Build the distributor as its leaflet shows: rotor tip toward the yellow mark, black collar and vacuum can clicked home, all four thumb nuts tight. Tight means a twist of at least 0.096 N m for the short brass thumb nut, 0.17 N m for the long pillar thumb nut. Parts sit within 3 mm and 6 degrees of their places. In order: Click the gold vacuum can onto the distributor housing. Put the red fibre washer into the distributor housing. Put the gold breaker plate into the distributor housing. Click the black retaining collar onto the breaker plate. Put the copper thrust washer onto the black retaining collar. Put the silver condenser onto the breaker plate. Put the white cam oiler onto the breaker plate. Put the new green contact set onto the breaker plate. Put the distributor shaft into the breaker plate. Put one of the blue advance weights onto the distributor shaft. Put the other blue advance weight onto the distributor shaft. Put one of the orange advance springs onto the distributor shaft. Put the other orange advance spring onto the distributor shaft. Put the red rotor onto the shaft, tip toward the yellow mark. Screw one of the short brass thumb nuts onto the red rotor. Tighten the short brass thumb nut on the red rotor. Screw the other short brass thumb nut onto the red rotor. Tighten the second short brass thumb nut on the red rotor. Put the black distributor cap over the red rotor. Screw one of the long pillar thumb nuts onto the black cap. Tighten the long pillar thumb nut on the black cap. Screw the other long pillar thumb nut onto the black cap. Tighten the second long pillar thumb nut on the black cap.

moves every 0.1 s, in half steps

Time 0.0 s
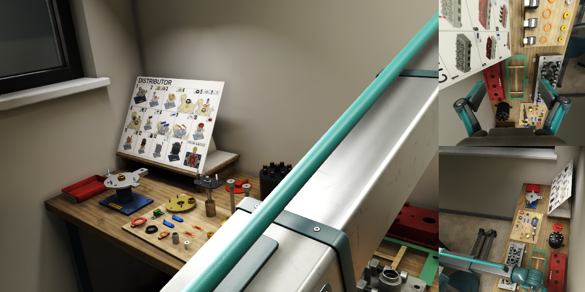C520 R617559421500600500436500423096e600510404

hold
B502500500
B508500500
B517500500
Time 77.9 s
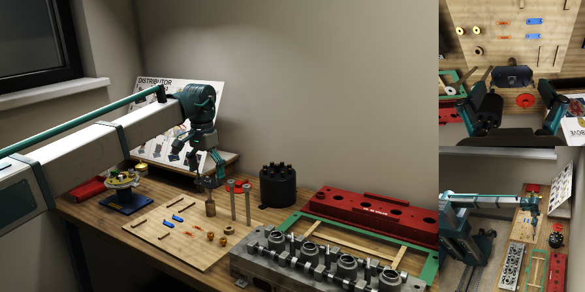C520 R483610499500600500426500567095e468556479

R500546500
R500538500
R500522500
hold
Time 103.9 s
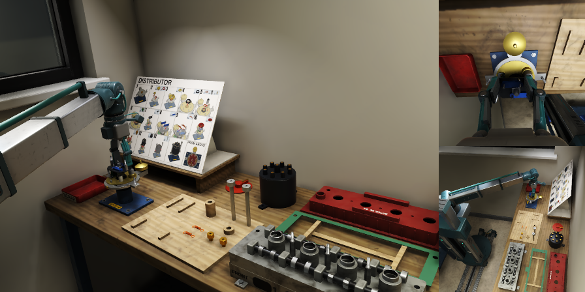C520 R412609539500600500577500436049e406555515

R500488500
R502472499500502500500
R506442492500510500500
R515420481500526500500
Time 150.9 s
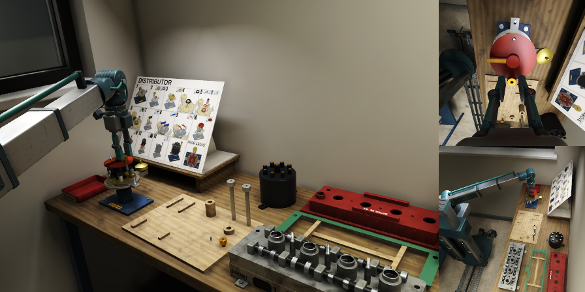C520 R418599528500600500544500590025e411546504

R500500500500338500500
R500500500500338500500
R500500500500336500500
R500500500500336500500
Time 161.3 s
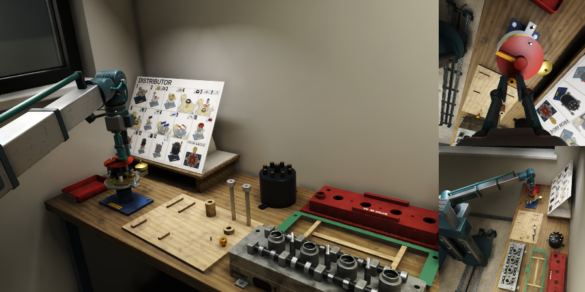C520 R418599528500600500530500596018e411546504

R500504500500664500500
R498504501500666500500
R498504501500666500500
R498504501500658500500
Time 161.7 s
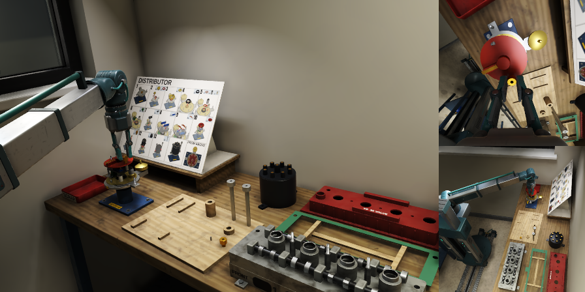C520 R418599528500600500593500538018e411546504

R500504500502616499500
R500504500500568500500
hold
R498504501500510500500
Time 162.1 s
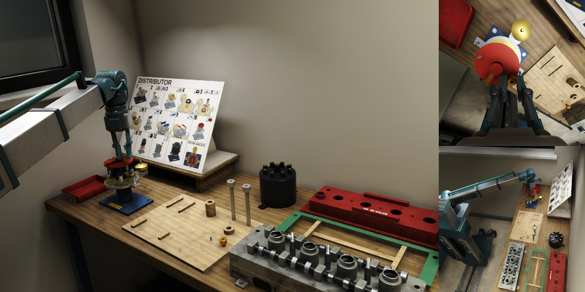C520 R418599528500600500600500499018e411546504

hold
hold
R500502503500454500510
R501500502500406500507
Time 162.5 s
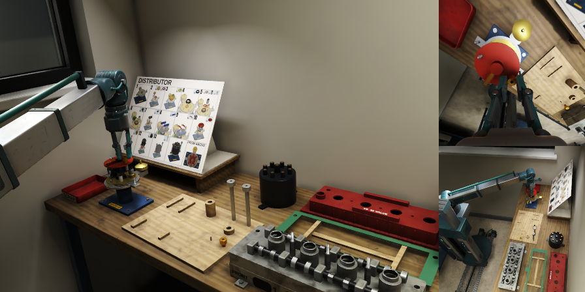C520 R418599528500600500600500508019e411546504

R501500502500366500500
R500500500500350500500
R499498498500346500500
R500500500500344500500
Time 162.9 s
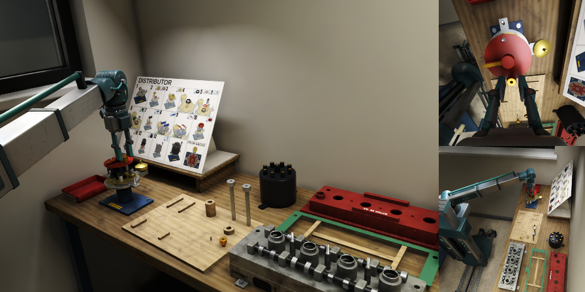C520 R418599528500600500565500576025e411546504

R500500500500344500500
R500500500500342500500
R500500500500342500500
R500500500500342500500
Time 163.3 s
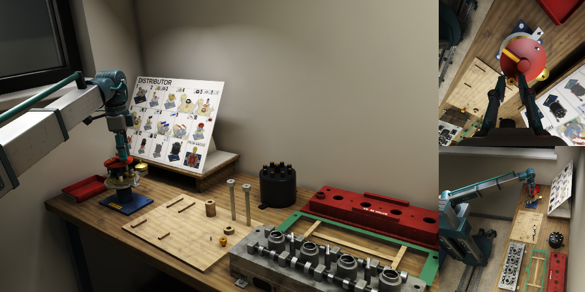C520 R418599528500600500487500599025e411546504

R500500500500344500500
R500500500500344500500
R500500500500344500500
R500500500500342500500
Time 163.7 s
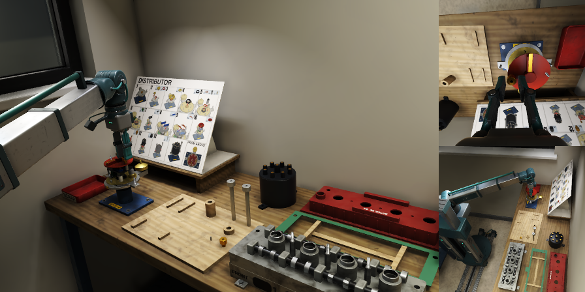C520 R418599528500600500418500557025e411546504

R500500500500342500500
R500500500500342500500
R500500500500344500500
R500500500500344500500
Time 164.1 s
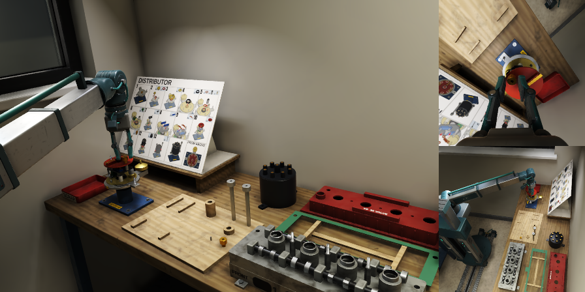C520 R418599528500600500403500476025e411546504

R500500500500344500500
R500500500500342500500
R500500500500342500500
R500500500500350500489
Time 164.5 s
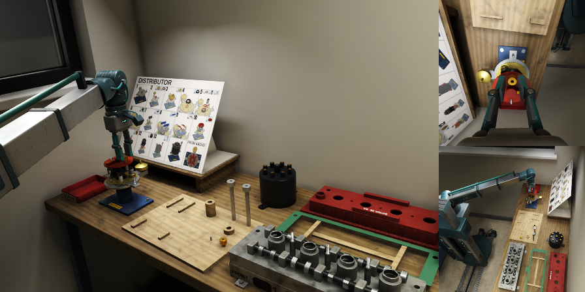C520 R418599528500600500453500412025e411546504

R500500500500390500500
R500500500500436500500
hold
hold
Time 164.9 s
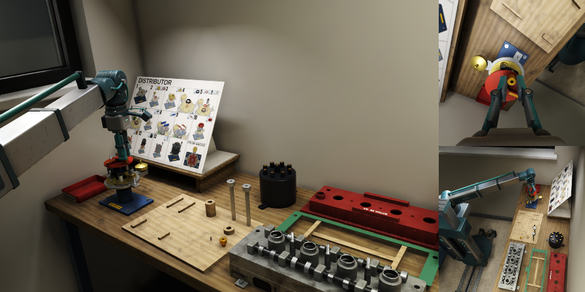C520 R418599528500600500488500401018e411546504

hold
R500500500500506500494
R500502500500546500500
R500502500500592500500
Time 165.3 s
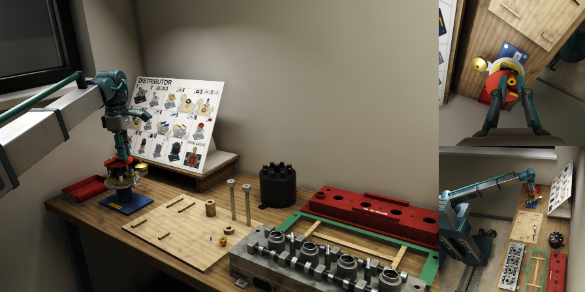C520 R418599528500600500478500402018e411546504

R500504500500628500500
R500506500499646498500
R500506500499654498500
R500508500500656500500
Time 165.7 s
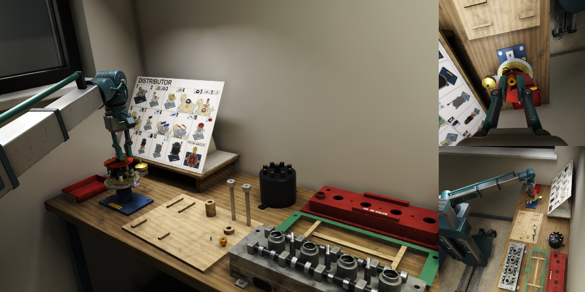C520 R418599528500600500417500445018e411546504

R500508500500656500500
R498508501500656500500
R498508501500658500500
R498506501500658500500
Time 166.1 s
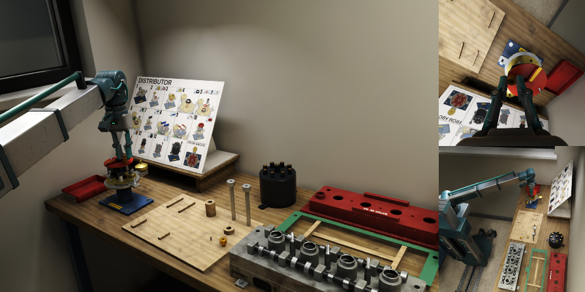C520 R418599528500600500403500525018e411547504

R498506501500658500500
R498506501500656500500
R498506501500656500500
R498506501501656502500
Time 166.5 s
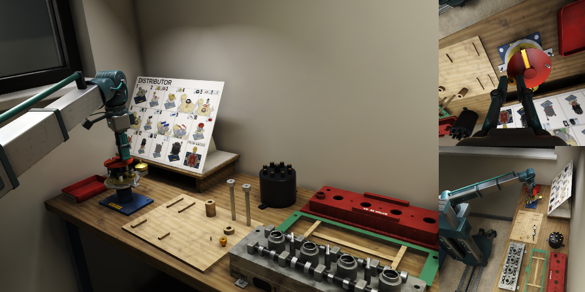C520 R418599528500600500454500589018e411547504

R498506501501658502500
R498506501501658502500
R500506503500658500500
R500506503500658500500
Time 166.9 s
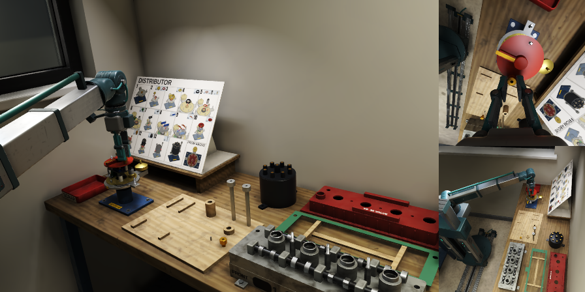C520 R418600527500600500535500594018e411547504

R501506504500658500500
R501504504502658499500
R501504504500658500500
R501504504502652499500
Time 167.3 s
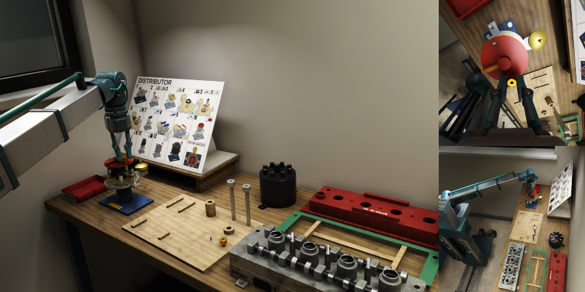C520 R418600528500600500593500537018e411547504

R503502503500612500500
R501502502502566499500
hold
hold
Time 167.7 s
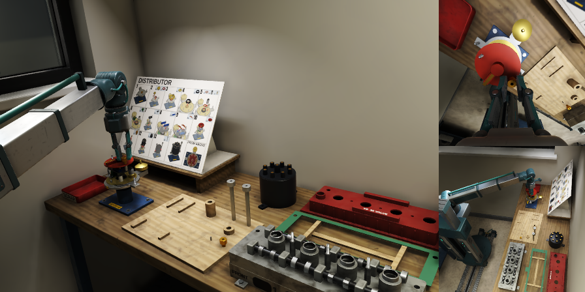C520 R418600528500600500600500500018e411547504

hold
hold
R503502500500500500510
R501502502500500500508
hold
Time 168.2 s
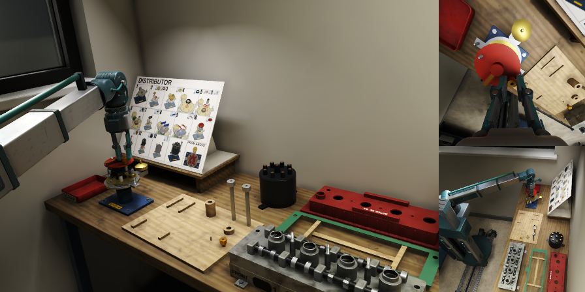C520 R418600528500600500600500499021e411547504

hold
R500500500
hold
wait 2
R500484497
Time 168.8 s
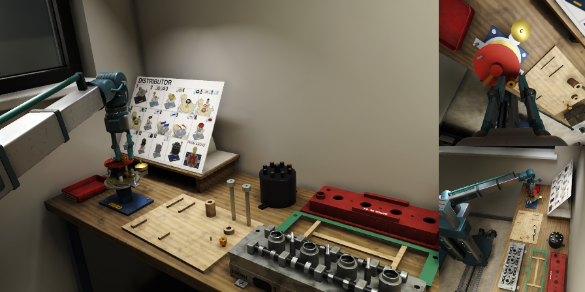C520 R418600528500600500600500499026e411547504

R505470493500496500500
R529460472500480500500
R557462447500458500500
R584480420500438500500
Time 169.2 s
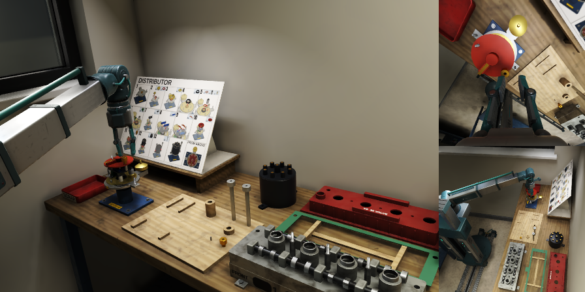C520 R423595523500600501599500511026e414543501

R600498404500426500503
R607518398499422498500
R609530396499420498504
R610538395499418498500
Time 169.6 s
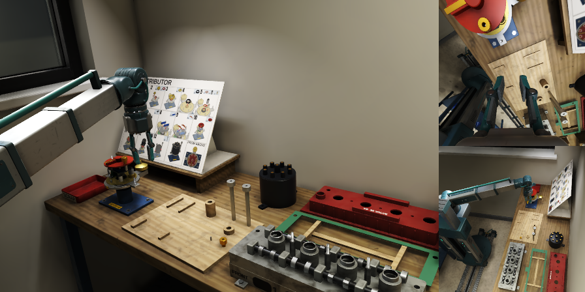C520 R439597508500600500586500550030e427544487

R609544396500418500500
R609546396500418500500
R609550399500420500503
R606554399499420498500
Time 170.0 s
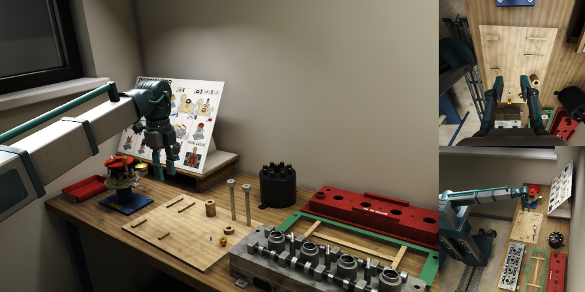C520 R456604492499600501557500582033e442550472

R606556399499422498500
R604558400499422498500
R604560400500422500500
R603564402500422500500
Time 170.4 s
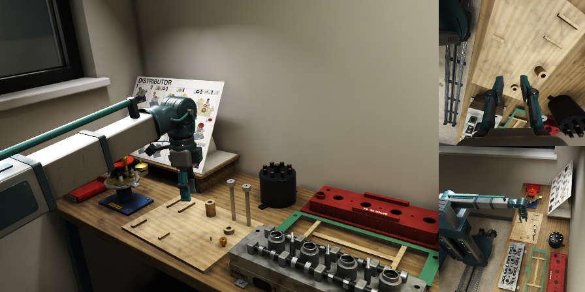C520 R473614476499600500519500598033e455558459

R601568403500424500500
R597572407499428498500
R589572416499434498500
R568564435499450498500
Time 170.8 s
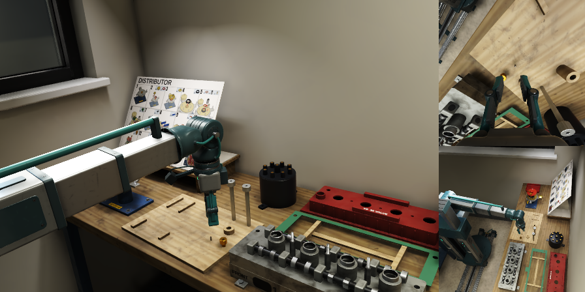C520 R488625462499600500481500598033e468567446

R545552458500466500500
R523534477500480500500
hold
hold
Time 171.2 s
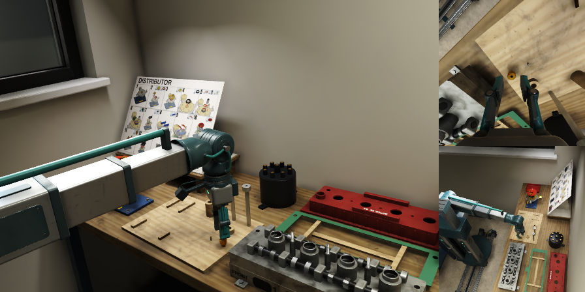C520 R492630458499600500469500595033e473573442

R502502499
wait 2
R500506500
R500512500
R500524500
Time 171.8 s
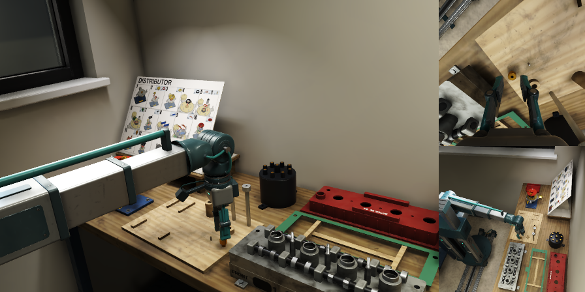C520 R492631458500600500469500595033e473574442

R500532500
R500532500
R500526500
hold
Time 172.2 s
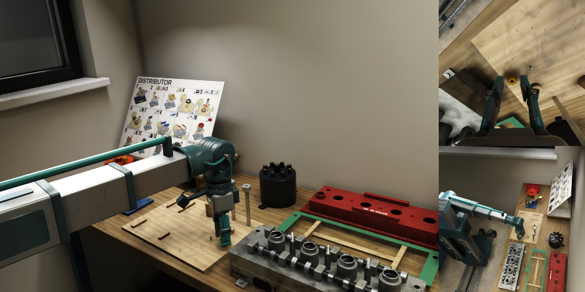C520 R492635458500600500469500595033e473578442

hold
hold
R500500500500500500476
hold
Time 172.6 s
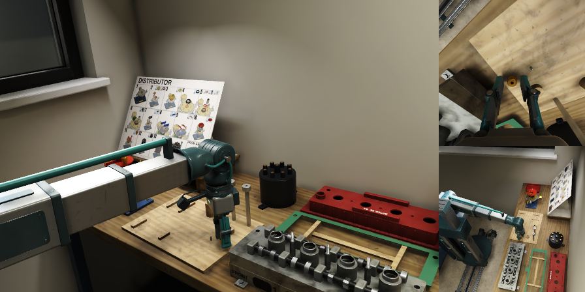C520 R492636458500600500469500595033e473578442

hold
hold
hold
hold
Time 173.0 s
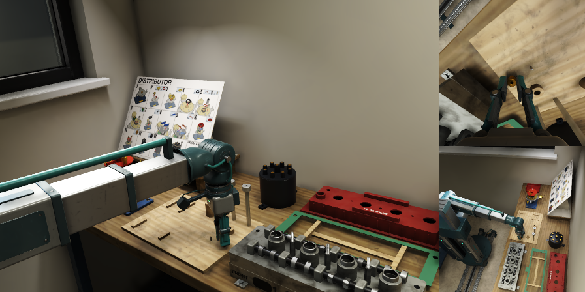C520 R492636458500600500469500595018e473578442

hold
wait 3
R500498500
R500492500
R498480501
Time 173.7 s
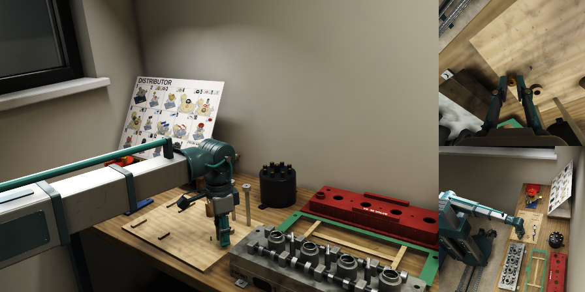C520 R492636458500600500469500595018e473578442

R495464504500496500500
R482436519500476500500
R462410536500452500500
R438398557500422500500
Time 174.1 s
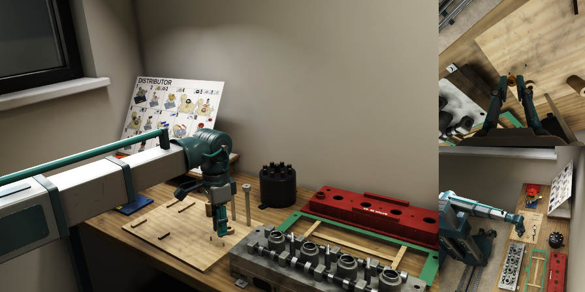C520 R490628460500600500460500592018e471571444

R420402573500400500500
R408414583500384500500
R403426590500376500500
R400434593500372500500
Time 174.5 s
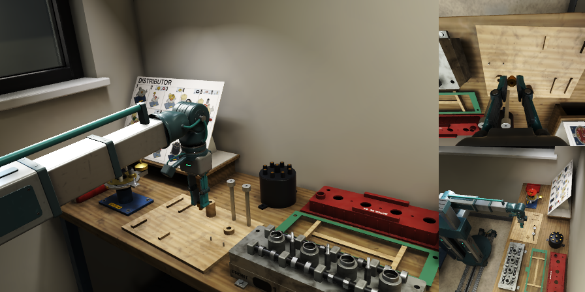C520 R477613472500600500417500556018e460559454

R399442594501372502500
R398448593501370502500
R398452593501370502500
R398456593500370500500
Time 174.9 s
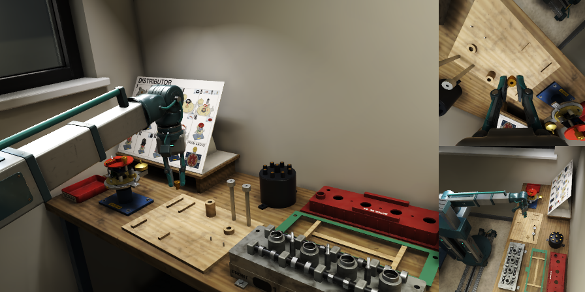C520 R461605487500600500401500490018e447552467

R397458595500370500500
R397462595500370500500
R399464594500370500500
R398468593500370500500
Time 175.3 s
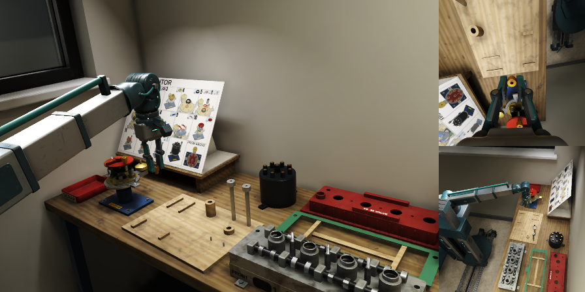C520 R445599502501600500431500428018e433546480

R398468593500370500500
R398472593500370500500
R399474594498370501500
R399478594500370503500
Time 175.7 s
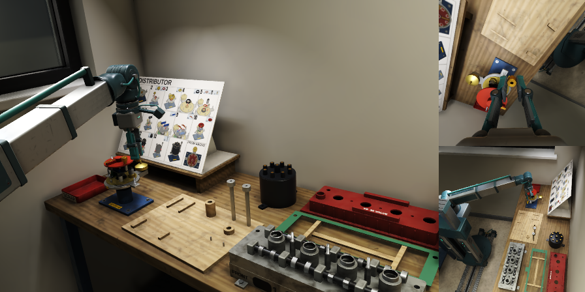C520 R429594516501600500493500400018e420542493

R399482594500370503500
R398486593501370502500
R399492591501374502500
R408502583501386502500
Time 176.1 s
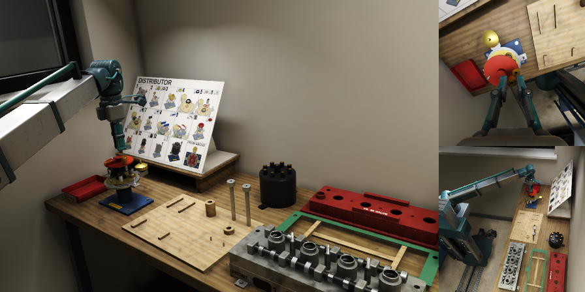C520 R414591531500600500559500419018e407539507

R423514570500402500500
R449524548500434500500
R471528525500462500500
R489522509
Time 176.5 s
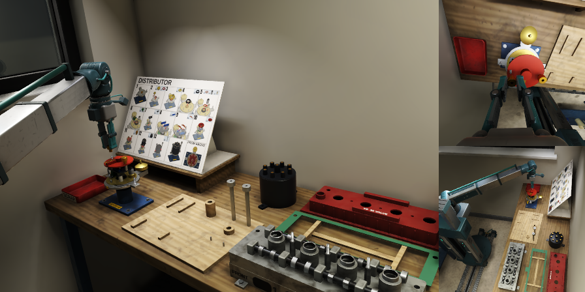C520 R404594540500600500587499451018e398542516

hold
hold
hold
hold
R501502502
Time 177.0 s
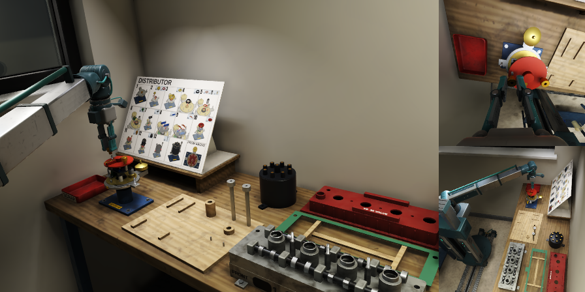C520 R403596540500600500588500453018e398543516

R501506502
R501508502
R501510502
R500510500
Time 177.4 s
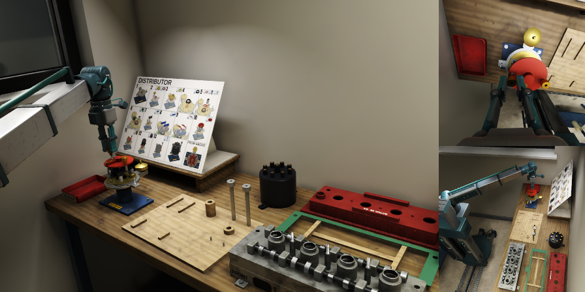C520 R404597540500600500588500453018e398544516

R500512500
hold
hold
R500502500
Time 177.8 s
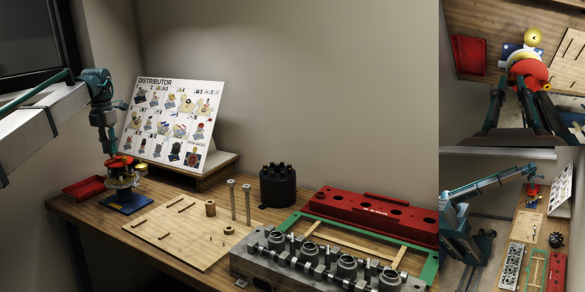C520 R404598540500600500588500453018e398545516

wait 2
R500504500
R500508500500508500504
R500510500500550500500
R500508500502596499500
